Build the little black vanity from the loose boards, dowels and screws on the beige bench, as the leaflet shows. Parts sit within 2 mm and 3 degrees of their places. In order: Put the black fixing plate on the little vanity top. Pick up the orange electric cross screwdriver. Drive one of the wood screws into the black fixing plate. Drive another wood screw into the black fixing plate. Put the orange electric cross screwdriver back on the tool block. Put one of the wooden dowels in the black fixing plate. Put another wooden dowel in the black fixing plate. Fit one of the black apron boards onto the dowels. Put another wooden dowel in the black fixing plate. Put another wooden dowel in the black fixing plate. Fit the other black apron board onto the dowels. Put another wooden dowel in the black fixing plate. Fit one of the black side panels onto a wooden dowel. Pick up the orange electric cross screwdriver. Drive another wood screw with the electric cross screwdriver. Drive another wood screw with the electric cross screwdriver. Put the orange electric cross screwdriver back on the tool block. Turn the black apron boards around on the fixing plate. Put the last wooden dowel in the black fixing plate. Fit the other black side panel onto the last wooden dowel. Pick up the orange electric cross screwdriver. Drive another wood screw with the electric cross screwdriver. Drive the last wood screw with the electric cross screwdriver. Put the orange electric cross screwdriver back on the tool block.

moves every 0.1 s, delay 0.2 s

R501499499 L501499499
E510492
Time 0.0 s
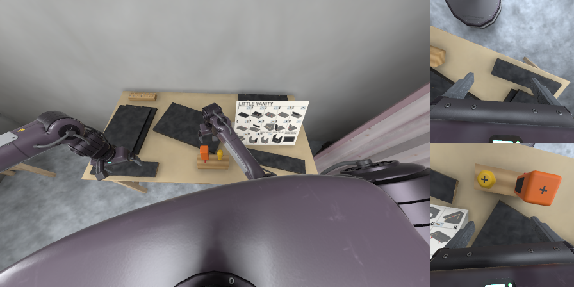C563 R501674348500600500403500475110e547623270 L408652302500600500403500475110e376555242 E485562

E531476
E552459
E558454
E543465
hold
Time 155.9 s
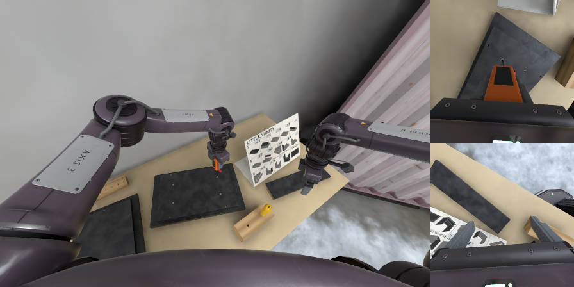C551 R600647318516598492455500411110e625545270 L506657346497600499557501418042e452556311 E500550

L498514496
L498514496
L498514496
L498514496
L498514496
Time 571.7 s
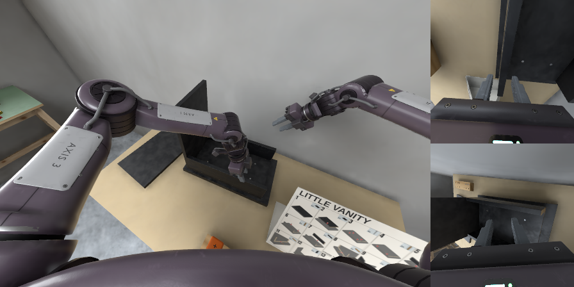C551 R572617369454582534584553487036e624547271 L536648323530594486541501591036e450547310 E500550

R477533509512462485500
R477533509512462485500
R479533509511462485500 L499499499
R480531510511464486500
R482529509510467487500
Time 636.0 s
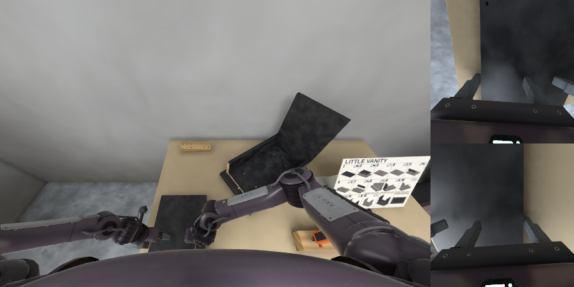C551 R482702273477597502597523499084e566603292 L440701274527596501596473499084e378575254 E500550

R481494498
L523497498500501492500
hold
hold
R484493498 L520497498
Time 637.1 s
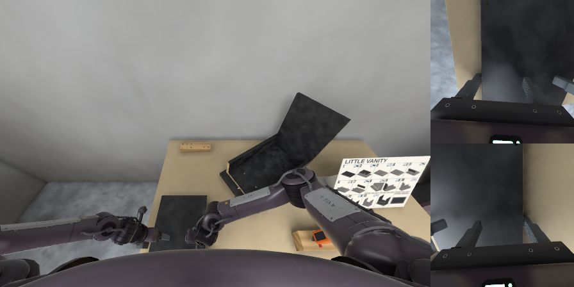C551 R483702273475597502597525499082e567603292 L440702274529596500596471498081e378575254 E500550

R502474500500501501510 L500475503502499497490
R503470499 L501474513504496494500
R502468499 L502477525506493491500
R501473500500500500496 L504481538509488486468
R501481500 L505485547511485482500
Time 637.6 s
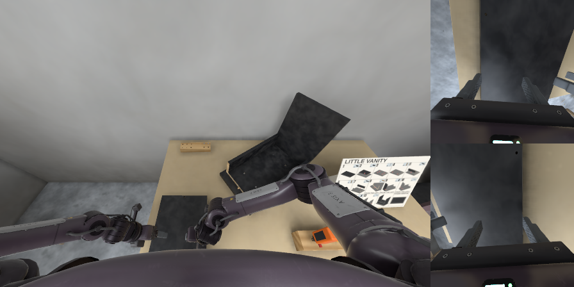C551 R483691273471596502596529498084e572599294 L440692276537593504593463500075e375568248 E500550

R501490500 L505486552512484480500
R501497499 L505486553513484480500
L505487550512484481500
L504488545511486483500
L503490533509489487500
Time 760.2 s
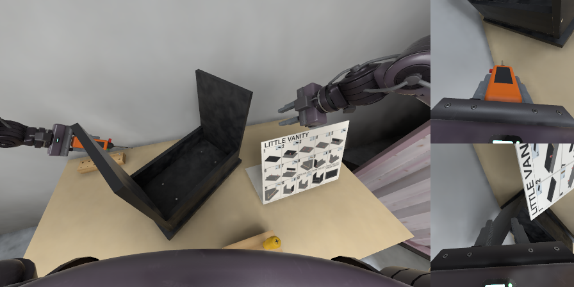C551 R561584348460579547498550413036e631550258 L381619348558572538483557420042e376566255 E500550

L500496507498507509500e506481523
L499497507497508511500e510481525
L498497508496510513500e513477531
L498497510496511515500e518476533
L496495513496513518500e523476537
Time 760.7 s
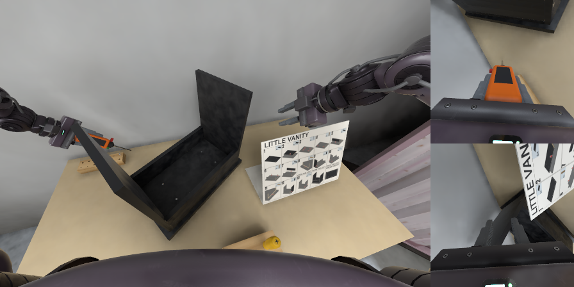C551 R561584348460579547498550413036e631549258 L380620352548584526461547421042e379557266 E500550

L496497514494515521500e532477544
L495495516493516522500e540481547
L496495516494516522500e543485543
L496495514495515520500e541491535
L498495510496511514500e531496525
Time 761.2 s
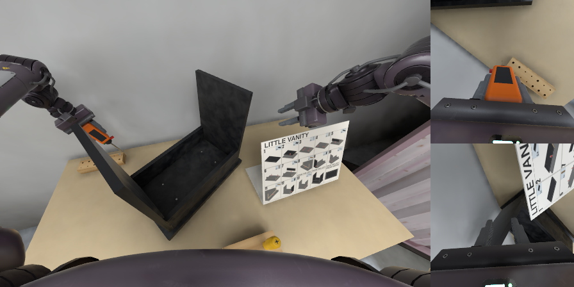C551 R561585348460579547498550413036e631549258 L377619361519598507428518433042e393544286 E500550

L499496505498507509500e522499516
L500498500
hold
hold
hold
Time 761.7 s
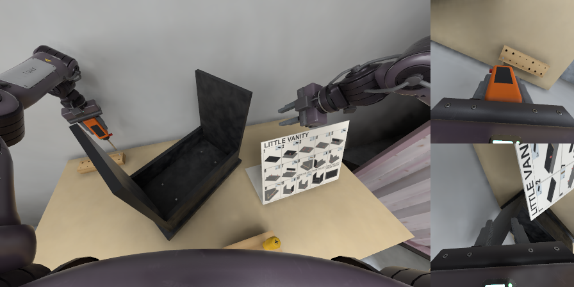C551 R561585348460579547498550413036e631550257 L375617365500600500417500444042e405541296 E500550

hold
hold
L502499496
L503499495
hold
hold
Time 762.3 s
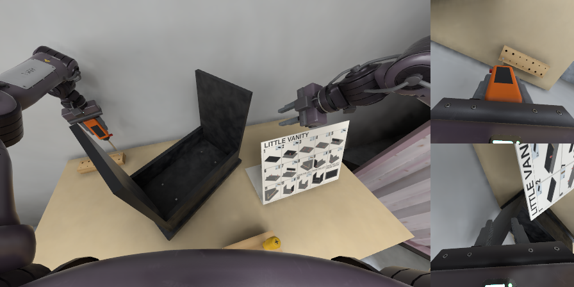C551 R561585348460579547498550413036e631550257 L376618365500600500417500444042e405541296 E500550

hold
L501501497
L500505496500500501500
L500509496
L500511496
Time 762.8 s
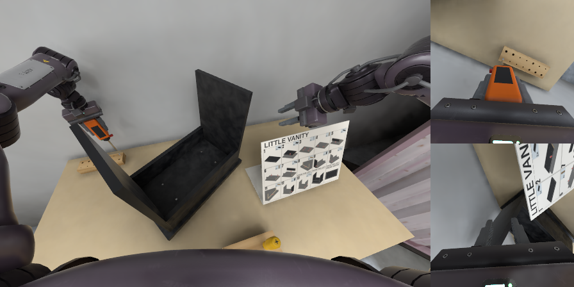C551 R561585348460579547498550413036e631550257 L376619365500600500417500444042e404541295 E500550

L500510496
L501508497
L502505498
L502504498
L501504497
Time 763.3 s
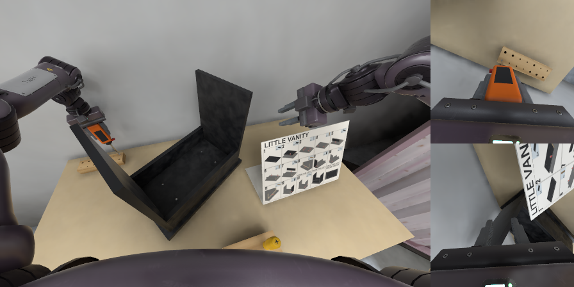C551 R561585348460579547498550413036e631550257 L375625364500600500417500444042e402543294 E500550

hold
L500501497
L500498498
L501494498
L501488498
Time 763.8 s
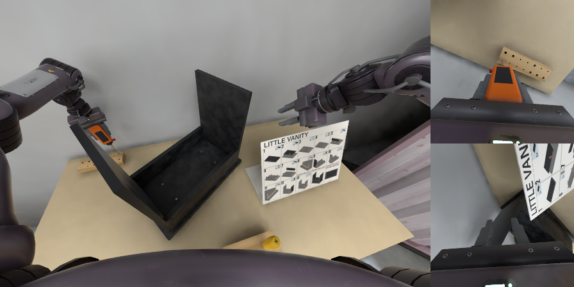C551 R561585348460579547498550413036e631550258 L375625365500600500417500444042e402544295 E500550

L501483497
L502481497
L502481497
L502482497
L501486498
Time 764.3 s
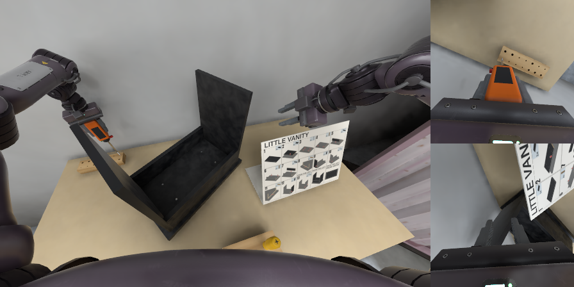C551 R561584348460579547498550413036e631550257 L375619364500600500417500444042e403541295 E500550

L501491497
L502495497
hold
hold
hold
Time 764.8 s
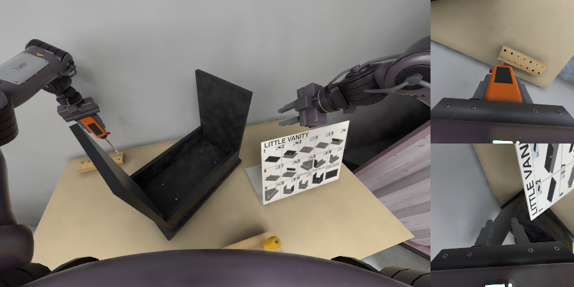C551 R561585348460579547498550413036e631550257 L375614364500600500417500444042e404539295 E500550

R494497496500498500500 L508494497501501501500
R485494492500496500500 L516489496502503501500
R474489486500492500500 L527481496504505500500
R464486481500489500500 L537476495505507500500e484483479
R458484479500488500500 L543471496506509500500e489480480
R456484478500488500500 L546470497507510500500e494480484
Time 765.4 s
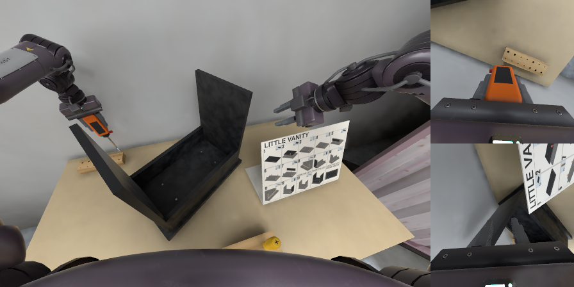C551 R554582345457579544504550413036e630549260 L382610364499600503415501447042e398535289 E500550

R458484479500488501500 L547471498507510501500e497484487
R462485481500488501500 L547471497506509501500e502484492
R471489485500491500500 L547470497506509500500e505482494
R481493490500495500500 L547470497506510500500e506484496
R492496494500497501500 L546470497507510501500e507487498
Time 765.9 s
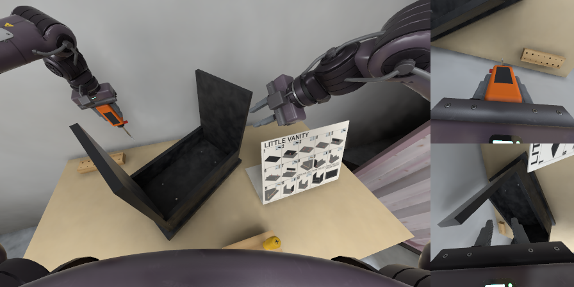C551 R531574334448579533523550417036e624544272 L407595363499599516407505463042e393525279 E500550

R499498497 L546469497507509501500e510483499
R501499499500500500500 L547469497506509500500e513480499
L547470497506510500500e515482501
L546471497507510501500e515485502
L546470497507509501500e515486503
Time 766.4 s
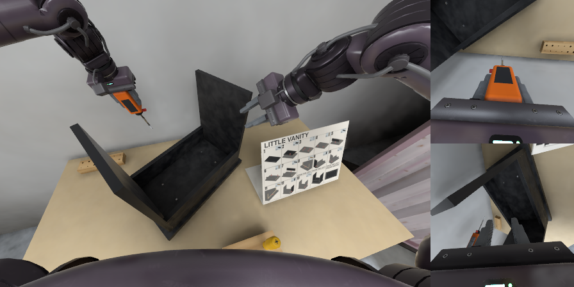C551 R526572332447579530528550418036e622543275 L432579362502596528402507482042e397515276 E500550

L545470497507509500500e517486504
L546469497507510500500
L546469497507510501500
L545470497506509501500
L544471497506509500500
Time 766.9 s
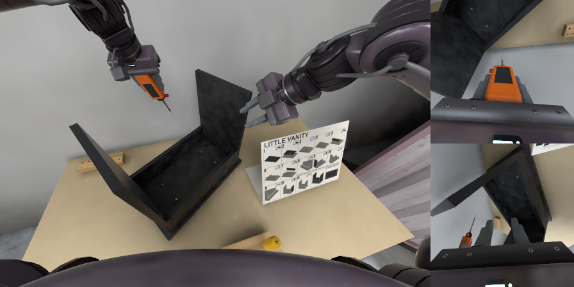C551 R526572332447579530528550418036e622542275 L457563361507592540400507501042e405507276 E500550

L540474497506509500500e521487502
L529480497505506500500
L518486497503504500500
L508493498
hold
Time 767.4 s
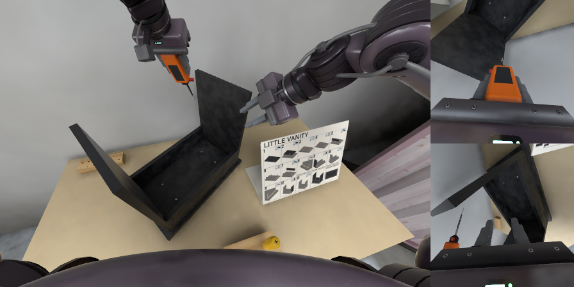C551 R525572332447579530527550418036e621542275 L479549360513587548402505517042e415500277 E500550

hold
L499498498501500500500
hold
hold
R500499498
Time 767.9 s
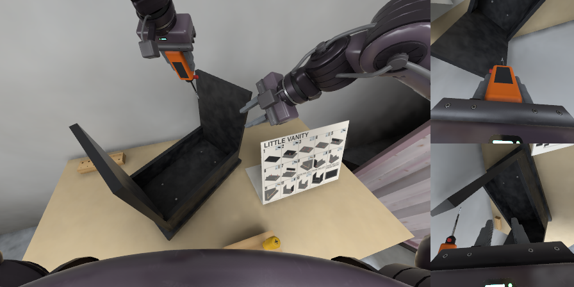C551 R526572332447579530527550418036e622543275 L482548360513587548402504519042e417500278 E500550

hold
R499499498 L498499499
R498499498 L496499500
hold
L498498499
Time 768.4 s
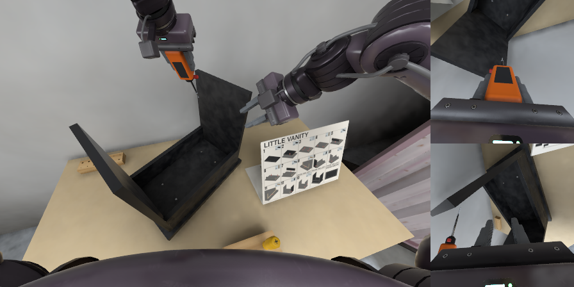C551 R526572332447579530527550418036e622543275 L482548360513586549402504519042e417500278 E500550

R499499498
hold
hold
B499501506
B497503517
B495506531
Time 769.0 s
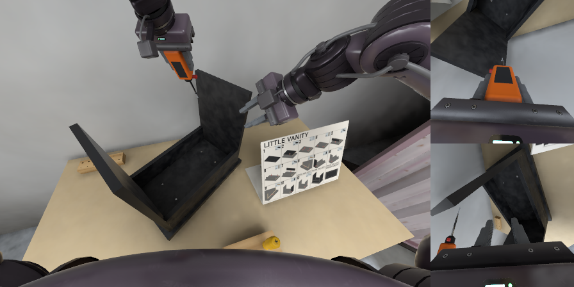C551 R525572332447579530527550418036e622542275 L481548360513586549402504519042e416500278 E500550

B493508545
B491510556
B489511563
B488512568
B488512571
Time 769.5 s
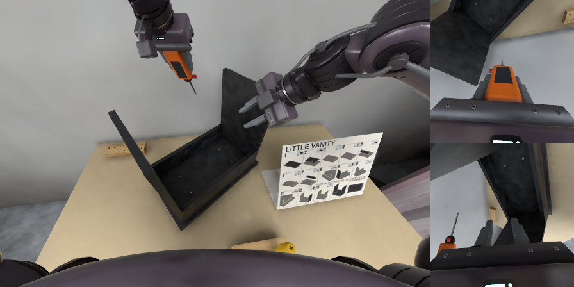C551 R525572332447579530528550418036e623542272 L481548360513586549402504519042e418500280 E500550

B488512571
B489511567
R500499499 B490510561
B491509552
B493507540
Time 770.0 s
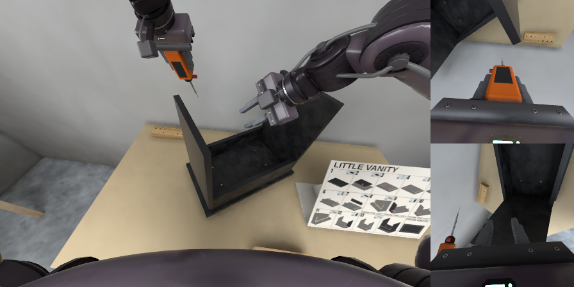C551 R525572332447579530528550418036e624542273 L481548360514586549402504519042e419500280 E500550

B496504526
B498502513
hold
hold
hold
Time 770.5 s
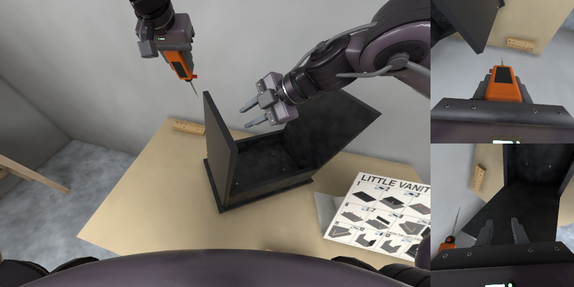C551 R525572332447579530528550418036e622542275 L481548360514586549402505519042e417500278 E500550

hold
hold
hold
hold
hold
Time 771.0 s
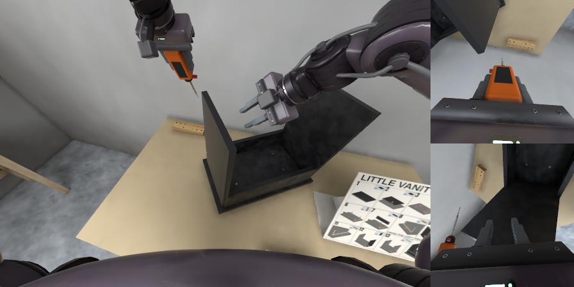C551 R525572332447579530527550418036e622542275 L481548360513586549402504519042e416500278 E500550

R500506502499500500500 L496505497499499497500
R500514506497500499500 L491512495496498493500
R499523511494500498500 L484522493493497487500
R499532516492501497500 L478530492491495482500
R499539520491501497500 L474535491490494479500
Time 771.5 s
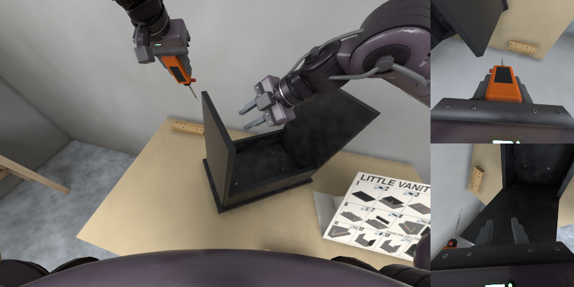C551 R525576334447580527528547416036e621543277 L479552359519587545402512517042e412502278 E500550

R500542521491500497500 L474537490489494478500e457542488
R502542521490500497500 L474537489489494477500e461543483
R503542520490501497500 L475536489489494477500e466544481
R502542520491501497500 L475536490488494478500e472541480
R502542521491501496500 L474536490488494478500e478538479
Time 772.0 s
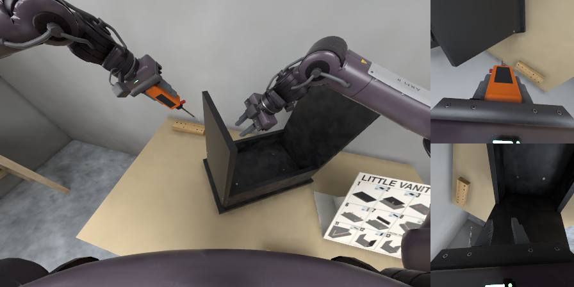C551 R526598346452587512529529409036e614548286 L466572354550581531415553499042e389524272 E500550

R502542521490501496500e469502524 L474536491489494477500e482534477
R502541521490501497500e465498523 L474536491489494477500
R502538520492501497500 L474535491489494478500
R503533518493500498500 L474534491489494478500
R503525512494500498500 L474534491489494478500
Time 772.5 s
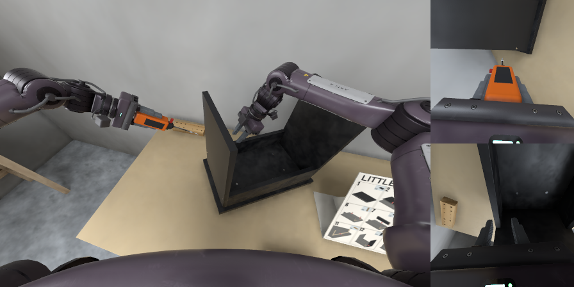C551 R527622358458590495529508405036e600551298 L451593350578559522446581475042e377545259 E500550

R502516508496501498500 L475532492489494479500
R501507503 L482523494492495485500
R501501499 L490514496496497491500
L494509496497498493500
L494509496496498493500
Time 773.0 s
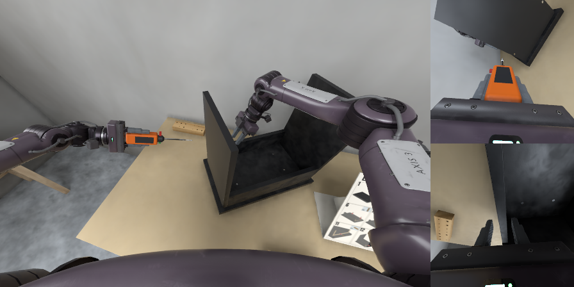C551 R528633363460591487529500404036e587554305 L439610347592532523480587455042e375555252 E500550

R501499499 L493510497497498493500
L492511497497498493500
L495513496496498492500
L499516495496498492500
L501518495496498492500
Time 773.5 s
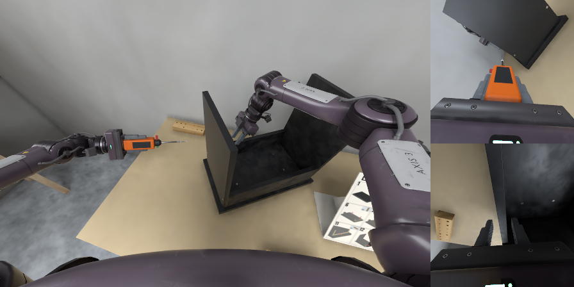C551 R528633364460591488529500404036e587554305 L434616346595521524494586449042e375561252 E500550

L503520494496498492500
L513528492496497491500
L522534490496497491500e511537500
L526535489496498493500e514538500
L525530490497498494500e514533501
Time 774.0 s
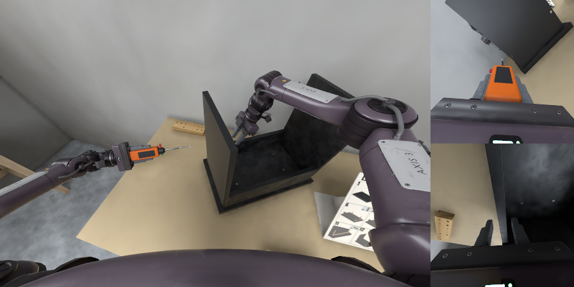C551 R528633364460591488529500404036e587554305 L437630343596508527510581442042e377575252 E500550

L519521493498499495500e513526502
L512513495499499497500e510518502
L506505497e506509502
hold
hold
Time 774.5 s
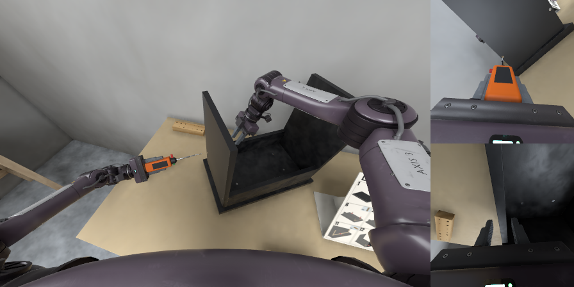C551 R528633364460591488529500404036e586554305 L447644339596500530519577439042e383590251 E500550

hold
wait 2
R502499498 L502497499
R502500498 L503497499
hold
hold
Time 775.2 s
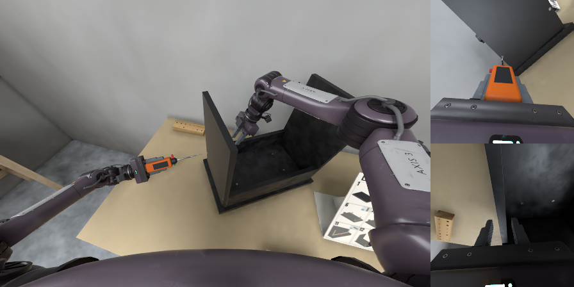C551 R528633364460591488529500404036e587554305 L447644339596501530519577439042e384591251 E500550

hold
R502503498 L503498500
R502507498 L505498500
R502514498 L509498501500501500500
R501518498500500501500 L510498502e506508506
R501519498 L509498502
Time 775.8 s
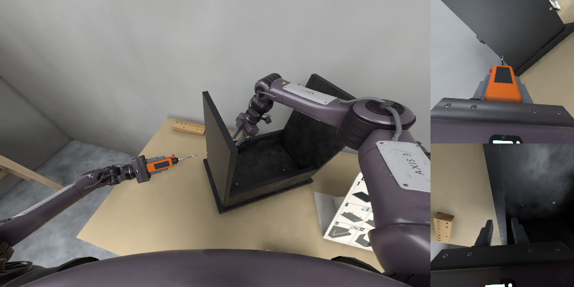C551 R528635364460591488529500404036e587555305 L449644340596501529518577439042e384591251 E500550

R501515498 L507498500500500499500
R501510498
R501505498 L501498499
hold
hold
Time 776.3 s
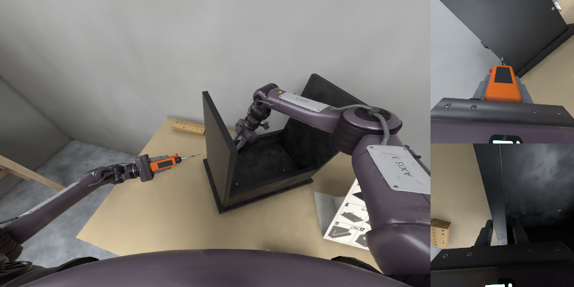C551 R528644363459591488529500404036e585559305 L452643341596500529519576438042e385594252 E500550

R501499499500501500464
hold
hold
hold
hold
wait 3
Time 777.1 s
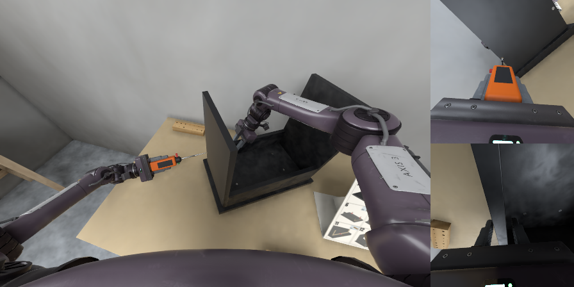C551 R528644363459591488528500404036e585560305 L452643341596500529518576438042e386594252 E500550

hold
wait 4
R501501496
R500503496
R499506496
R498509496
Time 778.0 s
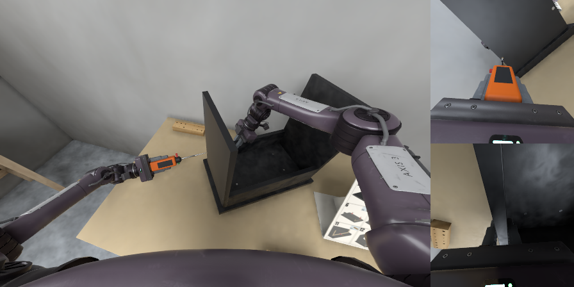C551 R528644364459591488528500404018e586560305 L452643341596500529518576438042e386594251 E500550

R497511495
R497512495
hold
hold
hold
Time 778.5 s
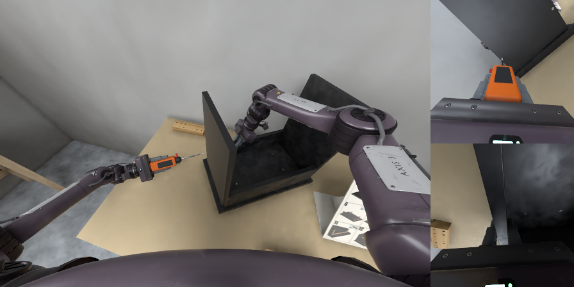C551 R528644365459591488529500404018e584560306 L451643341596500529518577438042e385594253 E500550

hold
L500499500
hold
L500499500
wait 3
L502499500
L503499500
L504499500e503505502
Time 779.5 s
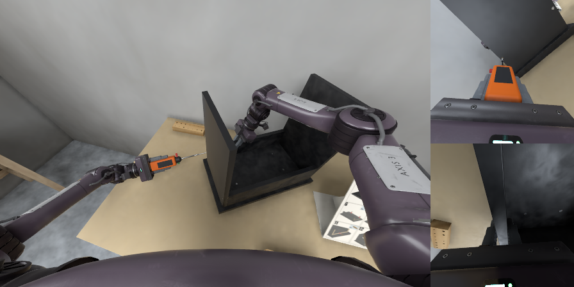C551 R528644365459591488529500404018e584560306 L451643342596500529518577438042e386594253 E500550

L505499501e505507503
L506499502e504505503
L505498501e502503503
L506498501
L506499501
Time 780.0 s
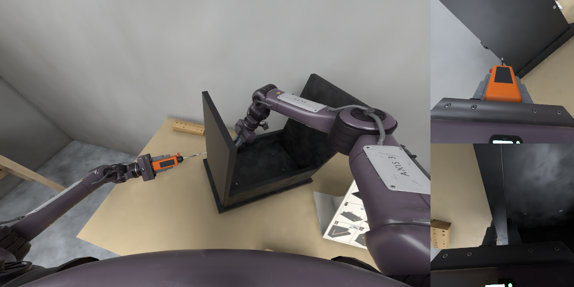C551 R528644365459591488529500404018e584560306 L454643342596500529518577438042e387596253 E500550

L506499501
L505499501
L504499501
hold
hold
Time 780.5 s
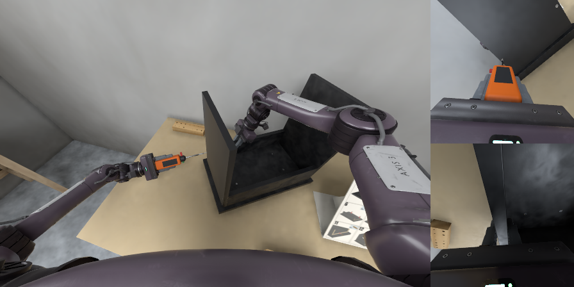C551 R528644365459591488529500404018e584560306 L457643343596500529518577438042e388597254 E500550

hold
L502499500
L505499501
L507498502
R496512495 L510498502
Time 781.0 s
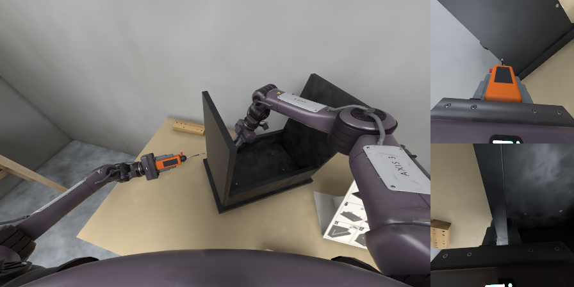C551 R528644365460591488529500404018e584560306 L457644343596500529518577438042e388597254 E500550

L512498503
L514498503
L516498503
hold
L517497503
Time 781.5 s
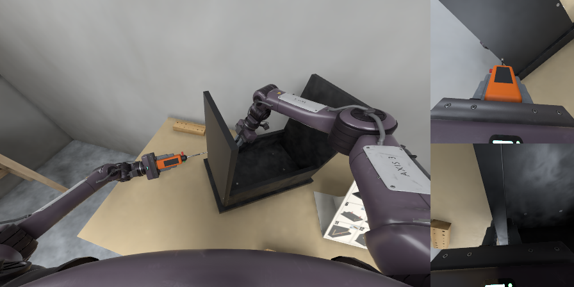C551 R529644365460591488528500404018e585560307 L458644344596500529518576438042e389597255 E500550

hold
L517498504
hold
hold
hold
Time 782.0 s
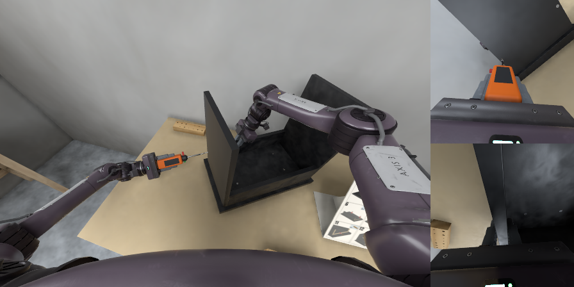C551 R529644365460591488528500404018e585560307 L459644344596500528518576438042e390598256 E500550

L517498504
hold
hold
hold
hold
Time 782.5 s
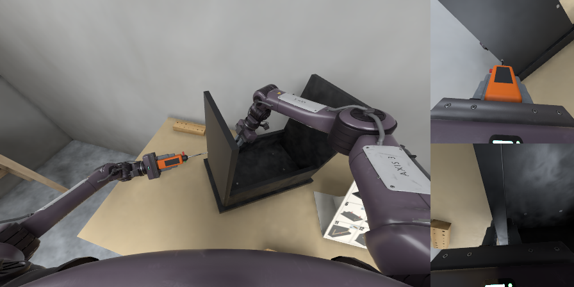C551 R529644365460591488528500404018e585560307 L459644344596500528518576438042e390598256 E500550

L516498504
L516498504
L516498504
L517498504
hold
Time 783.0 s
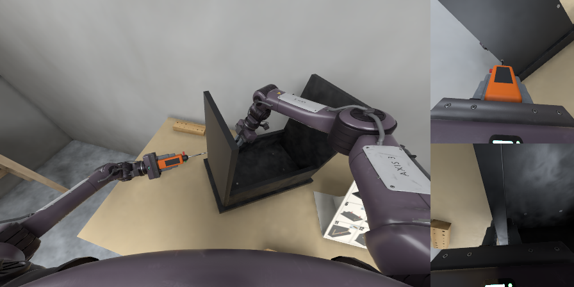C551 R529644365460591488529500404018e585560307 L460644344596500528518576438042e390598256 E500550

hold
hold
L516498504
L516498504
L516498504
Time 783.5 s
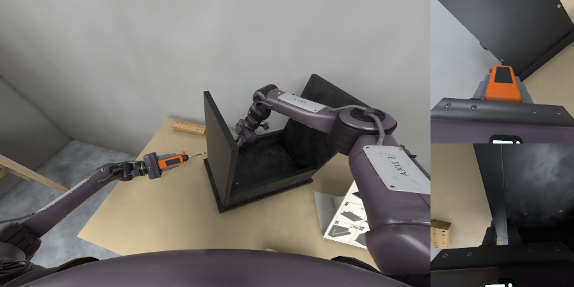C551 R529644365460591488528500404018e585560307 L460644344596500528519576437042e390598256 E500550

hold
L516498504
L516498504
L516498504
L516498504
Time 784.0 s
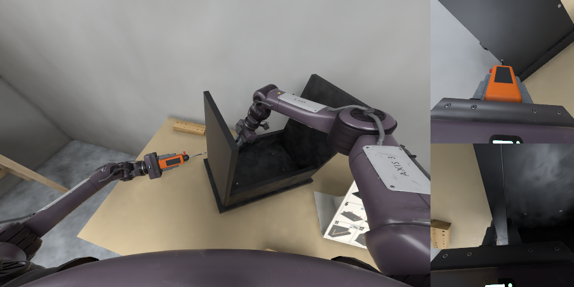C551 R529644365460591488528500404018e585560307 L461644345596499528519576437042e391598256 E500550

L516498504
L516498504
L516498504
L516498504
L516498504
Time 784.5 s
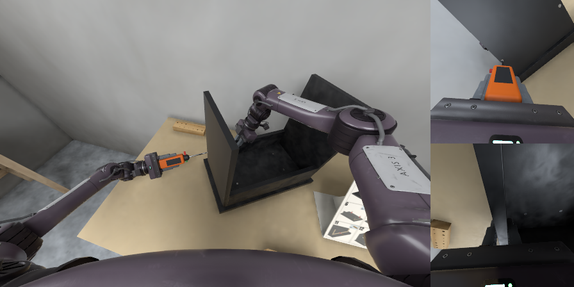C551 R529644365460591488528500404018e585560307 L461644345596499528519576437042e391598256 E500550

L516498504
L516498504
L517498504
hold
hold
